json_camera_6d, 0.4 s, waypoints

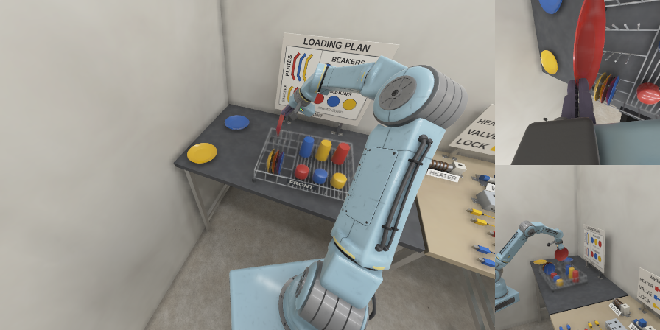R 153 -213 764, -46 31 83, 87 37 34, 2. Base. Camera 679, 0 -68 -73
{"arm": {"position": [0.153, -0.213, 0.764], "rotation": [0.203, -0.877, 0.436, 0.865, 0.369, 0.339], "gripper": 0.002}, "base": [0.000, 0.000, 0.000]}

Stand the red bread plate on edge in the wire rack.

{"arm": {"position": [0.157, -0.181, 0.797], "rotation": [0.234, -0.908, 0.348, 0.861, 0.360, 0.360], "gripper": 0.000}, "base": [0.000, 0.000, 0.000]}
